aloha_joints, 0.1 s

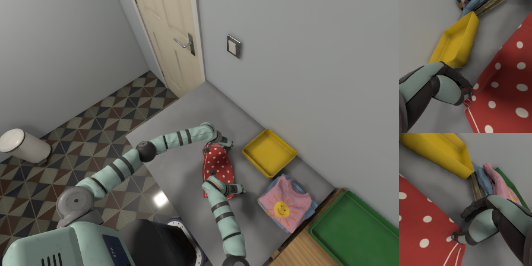R joints 78 18 -79 73 74 -111 148, 564 -26 26, 3 -2 -100, 80 -60 3, 32, tips 13 17 105, 18 61 105, 4 61 105. L joints 68 31 -51 43 96 -56 -13, 681 170 24, 0 0 -100, -76 65 0, 0, tips 11 -38 102, 17 -46 105, 3 -45 104. Torso joints 242. Base. Camera 394 -127 983, 22 43 -88, 78 -61 -11
[1.183, 0.543, -0.882, 0.743, 1.672, -0.974, -0.235, 0.00, 0.011, -0.038, 0.102, 0.017, -0.046, 0.105, 0.003, -0.045, 0.104, 1.360, 0.313, -1.385, 1.268, 1.284, -1.940, 2.585, 0.39, 0.013, 0.017, 0.105, 0.018, 0.061, 0.105, 0.004, 0.061, 0.105, 0.242, 0.000, 0.000, 0.000]

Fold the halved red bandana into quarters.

[1.183, 0.543, -0.882, 0.743, 1.672, -0.974, -0.235, 0.00, 0.015, -0.057, 0.092, 0.017, -0.029, 0.097, 0.004, -0.039, 0.101, 1.371, 0.324, -1.374, 1.291, 1.307, -1.968, 2.596, 0.35, 0.013, 0.018, 0.105, 0.018, 0.059, 0.105, 0.004, 0.061, 0.105, 0.242, 0.000, 0.000, 0.000]
